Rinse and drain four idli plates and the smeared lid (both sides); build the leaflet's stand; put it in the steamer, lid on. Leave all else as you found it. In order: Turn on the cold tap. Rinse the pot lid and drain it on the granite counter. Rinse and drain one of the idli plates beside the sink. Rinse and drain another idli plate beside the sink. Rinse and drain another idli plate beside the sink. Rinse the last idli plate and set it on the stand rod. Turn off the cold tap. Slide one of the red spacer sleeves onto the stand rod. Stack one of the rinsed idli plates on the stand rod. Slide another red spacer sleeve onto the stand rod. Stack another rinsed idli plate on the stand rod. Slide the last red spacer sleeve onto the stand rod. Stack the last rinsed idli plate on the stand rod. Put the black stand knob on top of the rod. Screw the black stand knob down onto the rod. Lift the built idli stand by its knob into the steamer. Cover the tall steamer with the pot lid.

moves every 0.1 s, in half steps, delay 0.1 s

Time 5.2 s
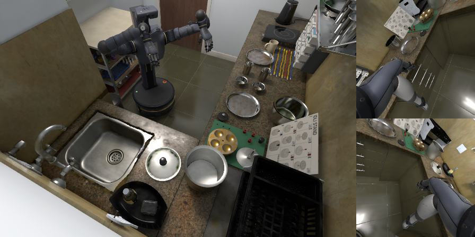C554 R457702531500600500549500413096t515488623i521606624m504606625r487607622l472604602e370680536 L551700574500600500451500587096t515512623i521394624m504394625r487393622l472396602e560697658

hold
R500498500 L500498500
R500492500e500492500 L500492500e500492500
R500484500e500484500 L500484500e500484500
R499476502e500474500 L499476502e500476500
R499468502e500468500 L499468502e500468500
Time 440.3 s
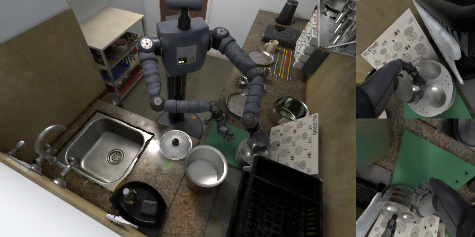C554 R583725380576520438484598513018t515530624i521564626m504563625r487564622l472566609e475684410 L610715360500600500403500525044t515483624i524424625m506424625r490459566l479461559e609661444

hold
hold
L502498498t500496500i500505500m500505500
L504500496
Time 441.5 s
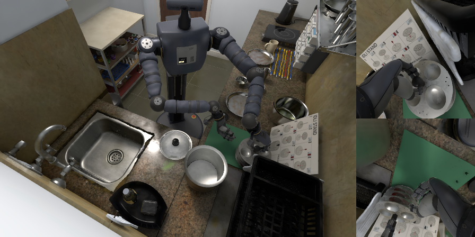C554 R582725380576520438484598513018t515530624i521564626m504563625r487564622l472566609e475684410 L610715359500600500407500536030t515474625i524429625m506430625r490459566l479461559e612661446

L500500504500598502500t500496499m501500500
L500500504500600502500t501485496i499507499m500507498r500500499l500500499
L500500502498600500500t502471488i498515496m500515494r500500497l500500497e554496554
L500500500498598500500t504458478i497523492m499523490
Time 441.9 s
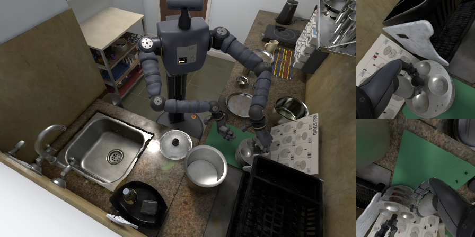C554 R583725381576520438484598513018t515530624i521564626m504563625r487564622l472566609e475684410 L611716360500600501454500589026t516470624i524430625m506430625r490459565l479461558e626660458

L500498500500588502500r500500497e526490530
L500498500500580502500t503465483i498519494m500520492r500500497l501500498
L500498498498576500500t502470488i498516496m500517494l501499498
L500498498498576500500t502471488i498515496r500500497l501499498
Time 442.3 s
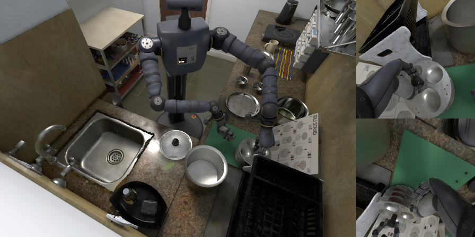C554 R583725381576520438484598513018t515530624i521564626m504563625r487564622l472566609e475684410 L611716360500600500514500599024t516470624i524431625m506430625r491460561l479460555e629660462

L498498500500576500500t502467485i498516495m500518493r500500497l500500498
L498498500500574500500t502468486m500517493l500500498
L498498500500570500500t502469487i498515496m500517494r499499497l500500498
L498498500500570500500t502468486i498515495l500499498
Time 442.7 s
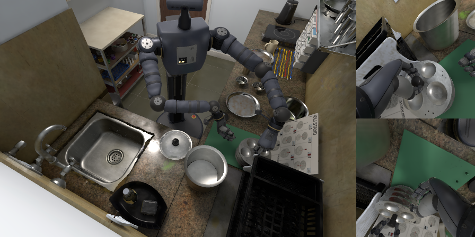C554 R583725380576521438484598513018t515530624i521564626m504563625r487564622l472566609e475684410 L611716360500600500562500579024t516470624i524431625m506430625r490459558l479460553e622663455

L498498500500554500500t502464483i498518494m500519492
L496498500500528500500t503461480i497520493m500521491r500499499l500499499
L496498502500508498500t504459479i497521493m500522490r500499499
Ll500499499
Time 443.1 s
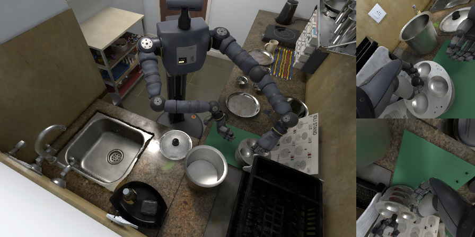C554 R583725380576520438484598513018t515530624i521564626m504563625r487564622l472566609e475684410 L611716360499600500579500561024t515470624i524431625m506430625r490458557l478459551e614662448

Lt504462481i498519494m500521491r500499499
Lt504461481r500499499
L500498500t501479492i498510497m499511496
L498496500t500499500i499500500m499500500r500501500
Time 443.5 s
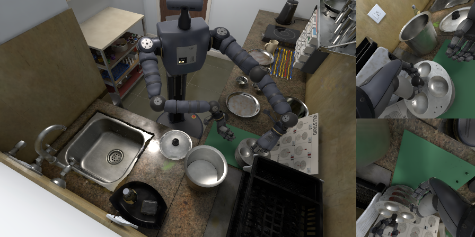C554 R583725380576520438484598513018t515530624i521564626m504563625r487564622l472566609e475684410 L611716360500600500579500561024t515470624i525431625m507430625r490457556l478458551e614662448

L498496498500486500500t500501500i499498500m499499500
L500496498500460500500t500502500i500497500m500497500e547504543
L502496500500440500500t501502499i500496500m500496500
L500500502500432500500t500509499i500492500m500492500r500501502l500502502
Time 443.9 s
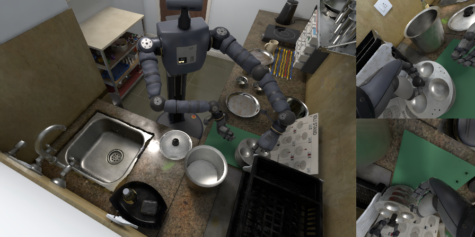C554 R583725380576520438484598513018t515530624i521564626m504563625r487564622l472566609e475683410 L611715359500600500561500579031t515474624i524428625m506427625r490458556l478458551e622662455

L498502502500428500500t500509500m500496500r500501506l500501503
L496500500500426500500i499497500m500499500r500501505l501502506
L498498500498426500500i499502500
L498498500498424502500r500500502l500501502e504510506
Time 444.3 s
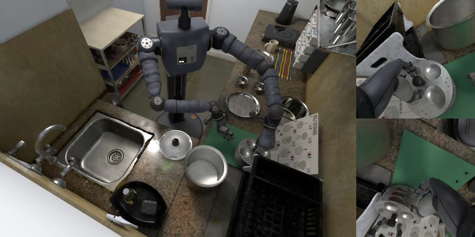C554 R583725380576520438484598513018t515530624i521564626m504563625r487564622l472566609e475683410 L611715359501600500513500599044t515482624i524423625m506424625r490460561l479460556e629660461

L500500500500418502500r500500502l500500502
L500502500500412500500r500500502
L500498498500408500500t500499500r500500502
L498498498500406500500r500500502l500500502
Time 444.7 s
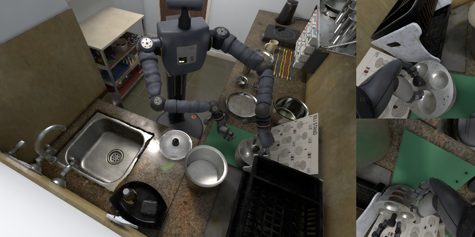C554 R583725381576520438484598513018t515530624i521564626m504563625r487564622l472566609e475684410 L611715360499600500453500588043t515483624i523425625m506424625r490460564l478460558e625662458

L500500498500404500500r500500502
L500500500502406500500r500500502
L500500502502432498500
L500500502502470498500
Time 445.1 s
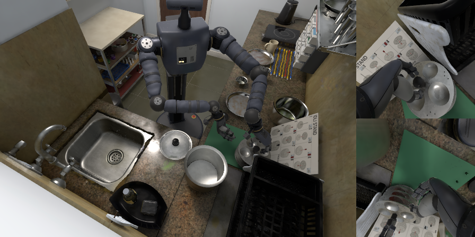C554 R583725380576520438484598513018t515530624i521564626m504563625r487564622l472566609e475684410 L610715359500600499410500544043t515482624i523425625m506424625r490460566l478461559e614664448

hold
L500500502
Lt500499500i500501500m500501500
Lt500496500i500504500m500505500
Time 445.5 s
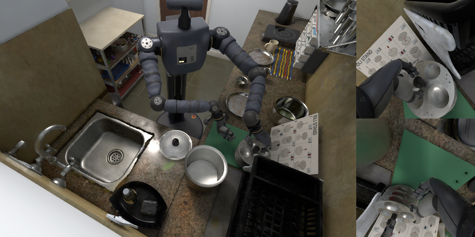C554 R583725381576520438484598513018t515530624i521564626m504563625r487564622l472566609e475684410 L611715360500600500409500542042t515482624i523425625m506424625r490460566l478461559e613664447

L494500498
Lt500496500i500504500m500505500
L498500500t500496500i500504500m500505500
Li500504500m500504500
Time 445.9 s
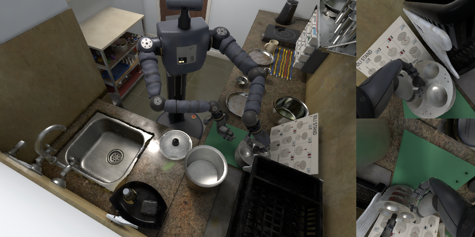C554 R583725380576520438484598513018t515530624i521564626m504563625r487564622l472566609e475684410 L610715359500600500409500542033t515478624i523430625m506430625r490460566l478461559e613664447

Lt500496500i500501500m500505500
L498502500t500496500i500498500m501500500
Lt500496500i500498500
L498502500500526500500t501489498i500506499m500506498r500500499
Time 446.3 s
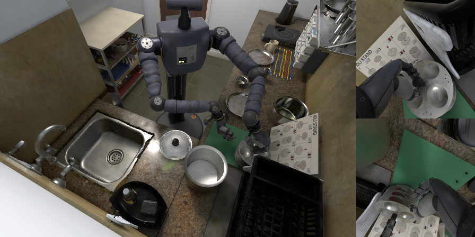C554 R583725381576520438484598513018t515530624i521564626m504563625r487564622l472566609e475684410 L610715359500600500409500542029t515474624i524429625m506431625r490460566l478461559e613664447

L500502500500564500500t503474491i499516496m499516494r500500497l501500498e551496540
L500502502500588502500t505461481i497523492m499524489
L500502502500594502500t505460481i497521493r500500497l501500497
L498502502500592500500t503468486i498517495m499518492r500500497e546496549
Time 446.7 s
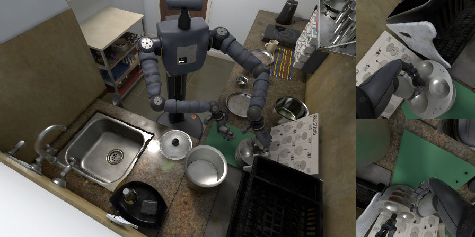C554 R583725381576520438484598513018t515530624i521564626m504563625r487564622l472566609e475684410 L610715359500600500445500584024t516472624i524432625m506433625r490460563l479460557e624663457

L498502502500592500500t503467485i498518494m499519492l501500498
L498502500500588502500t503464482i497521493m499521490r500500497l500500498e522490525
L498502502500582502500t504461481i497522493m500522490r500500497l500500498
L498500502500580500500l500500498
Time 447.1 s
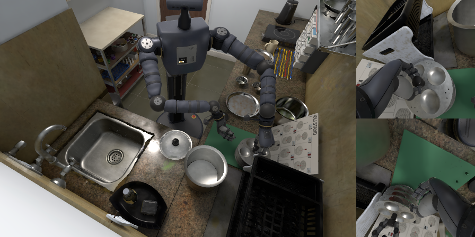C554 R583725380576520438484598513018t515530624i521564626m504563625r487564622l472566609e475684410 L610715360500600500506500600024t516471624i524432625m506433625r491460560l479460555e629662462

L498500502500578500500r500499497l500499498
L498502500500578500500l500499498
L500502502502576500500
L500502502502572500500
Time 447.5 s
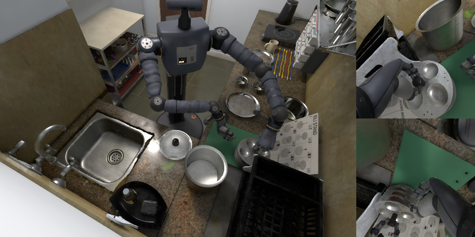C554 R583725380576520438484598513018t515530624i521564626m504563625r487564622l472566609e475684410 L610715359500600500559500581024t516471624i525432625m506433625r491459557l479459552e623664456

L498502502500562500500i496521492r499499499l500499499
L498500502500536500500
hold
L498500504500502498500t505460480r500498499
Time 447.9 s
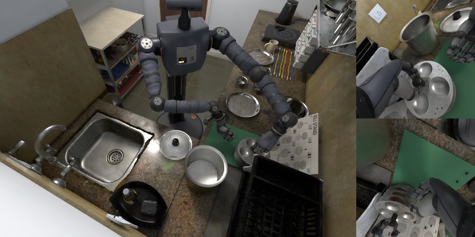C554 R583725380576520438484598513018t515530624i521564626m504563625r487564622l472566609e475684410 L610715359499600500579501561024t515472624i524432625m506433625r490458556l478458551e614663448

hold
L500500502
hold
hold
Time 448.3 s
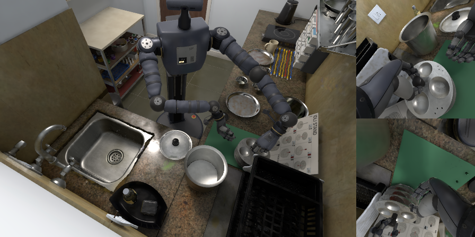C554 R583725380576520438484598513018t515530624i521564626m504563625r487564622l472566609e475684410 L610715360500600500579501561024t515472624i524432625m506433625r490457556l478458551e614663448

L500500500t503473489i498514496m499515494
L498498498500496500500t501493498i499503499m500504499
L500498498500472498500t500501500i500499500m500499500
L500498498500446498500t500502500i500497500m500497500e558506552
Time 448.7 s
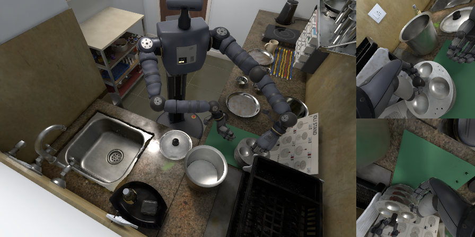C554 R582725380576520438484598513018t515530624i521564626m504563625r487564622l472566609e475684410 L610715359500600500574500567027t515474624i524432625m506433625r490457556l478458551e617663450

L502498500500432500500t500502500i500496500m500496500
L500498500500426502500t500505500i500495500m500495500r500501501l500500501
L496500500498424502500t500508500i500492500m500494500r500502504
L496500500498424500500t500506500i499496500l501502505e522496525
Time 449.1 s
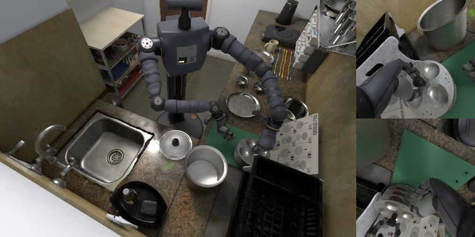C554 R583725381576520438484598513018t515530624i521564626m504563625r487564622l472566609e475684410 L610715359500600500530500595038t515479624i524426625m506427625r490458557l478458552e627662460

L498500500500422500500r500501507l500501503e505514512
L498500500500418502500r500501505l501503504e488538499
L500498498500412500500r500500504l501502503
L500500498500406500500r500500502
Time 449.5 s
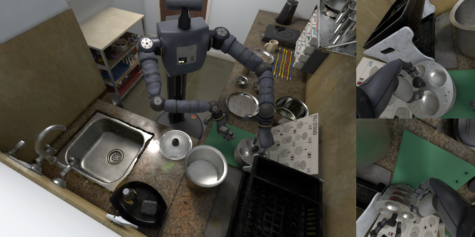C554 R583725381576520438484598513018t515530624i521564626m504563625r487564622l472566609e475684410 L610715359500600500472500596043t515482624i523424625m506425625r490460564l479462557e626667460

L500498498500404500500r500500502l500500502
L500500500500404500500
L500500500502404498500
L500500500502422498500r500500501l500499501
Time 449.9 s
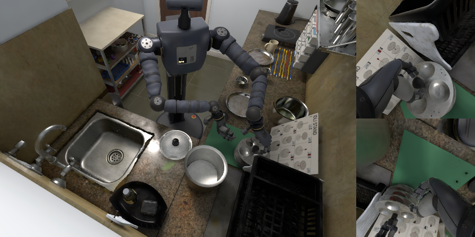C554 R583725381576520438484598513018t515530624i521564626m504563625r487564622l472566609e475684410 L610715359500600499417500555043t515482624i523424625m506425625r490460565l479462559e615669451

L498498500502458500500
L500500502
hold
hold
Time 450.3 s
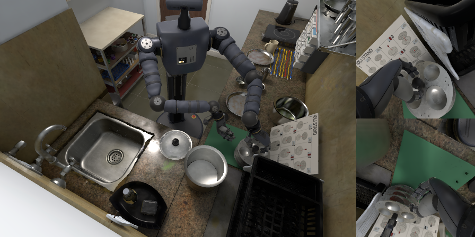C554 R583725381576520438484598513018t515530624i521564626m504563625r487564622l472566609e475684410 L610715359500600500408500539043t515482624i523424625m506425625r490460566l479461559e611668447

hold
L496500502t500497500i500503500m500503500
L494500504t500495500i500504500m500504500
L496500504i500504500m500504500
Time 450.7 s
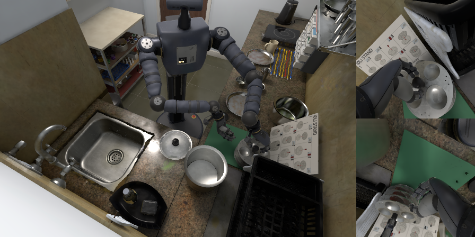C554 R583725380576520438484598513018t515530624i521564626m504563625r487564622l472566609e475684410 L609715360500600500408500539039t515480624i523426625m506427625r490460566l479461559e611669447

Lt500496500i500504500m500504500
Lt500497500i500504500m500504500
Lt500497500i500504500m500504500
L498502500t500497500i500499500m500504500
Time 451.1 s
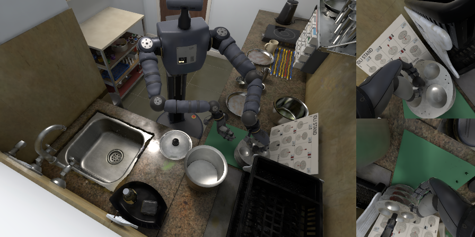C554 R583725380576520438484598513018t515530624i521564626m504563625r487564622l472566609e475684410 L609715360500600500408500539030t515476624i523430625m506431625r490460566l479461559e611669447

L498502500500506500500t500497500m500499500e506494502
L498502502500538500500t500497500e534496524
L498502502500574500500t501486497i499508499m500508498r500500499l500500499
L500502502500592500500t503471490i498517496m500517494r500500497l500500497
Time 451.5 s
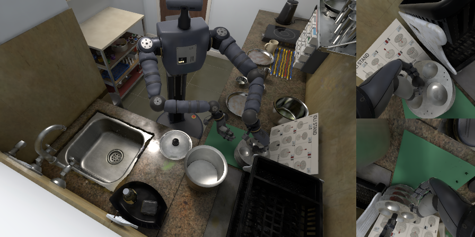C554 R582725380576520438484598513018t515530624i521564626m504563625r487564622l472566609e475684410 L609716360500600500422500563028t516473624i523429625m506430625r490460566l479461559e617668452

L500500502500594500500t504463483i498522493m499522491l501500497
L500500502500594502500t504460480i498522492m499522490r500500497e545490545
L498500502500594502500r500500497l501499498
L498500502498588502500l501499498
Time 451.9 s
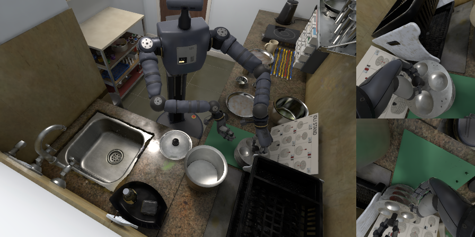C554 R583725380576520438484598513018t515530624i521564626m504563625r487564622l472566609e475684410 L609716360500600501480499598024t517471624i524431625m504432625r490460562l479460556e627667461

L498500500498584502500t503462481r500500497l500500498e509492507
L500500500500582500500t502466484i497519494m501520492r500500497l500500498
L498500500500580500500t503463481i497521493m501521490l500500498
L498500500500578500500t503462481i497522493r500499497l500499498
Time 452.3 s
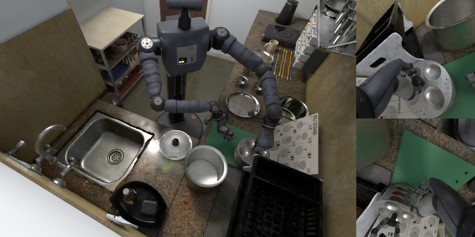C554 R583725380576520438484598513018t515530624i521564626m504563625r487564622l472566609e475684410 L610716360500600500539500592024t516471624i523431625m505432625r491460559l479460553e626667460

L500500502500578500500l500499498
L498500502500576500500
L496498502500552500500r499499499l500499499
L496498502500522500500t502465484i498519494m500519492r499499499
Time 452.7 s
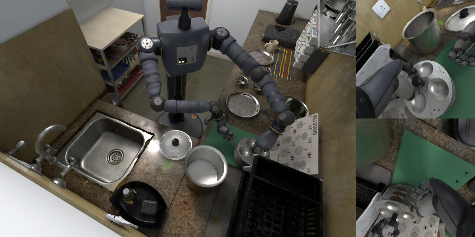C554 R583725380576520438484598513018t515530624i521564626m504563625r487564622l472566609e475684410 L609716360499600500578500563024t516471624i523431625m506432625r490459557l479459551e616665449

Lt502465483
Lt502465484r500499499
L500500502500500498500t503462481i497521493m499522491
L500498502t501472489i498515496m499516494
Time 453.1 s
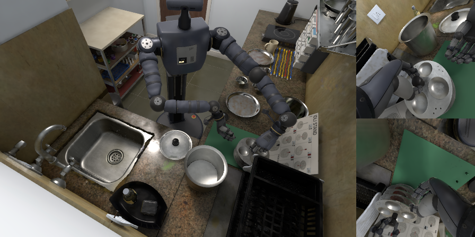C554 R583725380576520438484598513018t515530624i521564626m504563625r487564622l472566609e475684410 L609716360500600500579500561024t516471624i524431625m506432625r490458556l478458551e615665449

L500498500t500491498i500504499m500505499
L500496498500492500500t500501500i500499500m501499500r500501500
L500496498500466500500t500502500i500498500m501498500
L500498498500440498500t500502500i500496500m500496500
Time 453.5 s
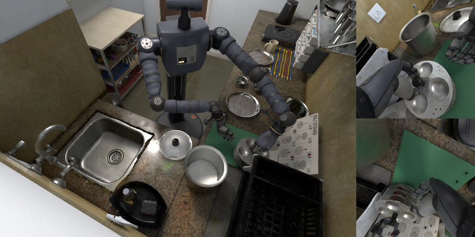C554 R583725380576520438484598513018t515530624i521564626m504563625r487564622l472566609e475684410 L609715360500600500573500569029t516474624i524430625m506431626r490458556l478458551e618666452

L500498500500426500500t500504500i500495500m500496500r500500501e554504558
L498498502498420500500t500509500i500492500m500494500r500501504l500501501
L496500502498418500500i500497500m500496500l501502505e528506534
L496500500500416502500t500505500r500501507l500501504e507524520
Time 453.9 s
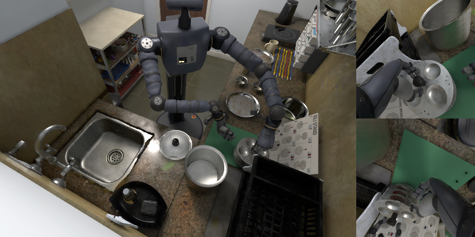C554 R583725381576520438484598513018t515530624i521564626m504563625r487564622l472566609e475684410 L609715360501600500524500597043t515481624i524423625m506425626r490459559l478459553e627667462

L500500498500414502500t500501500i500502500l500501503
L502500498500410500500r500500504l501502503
L500498498500406500500r500500502l501502503
L498498498500404500500r500500502
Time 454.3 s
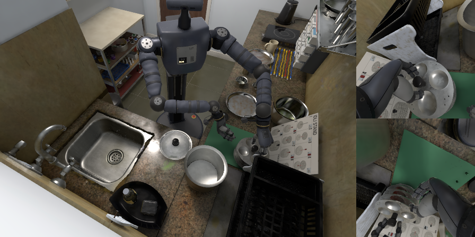C554 R583725381576520438484598513018t515530624i521564626m504563625r487564622l472566609e475684410 L609715360500600500461500592043t515482624i524424625m506424626r490460565l479462557e624670460

L500500500500404498500
L500500500500404498500l500499501
L500500500500414500500
L498498500502448500500
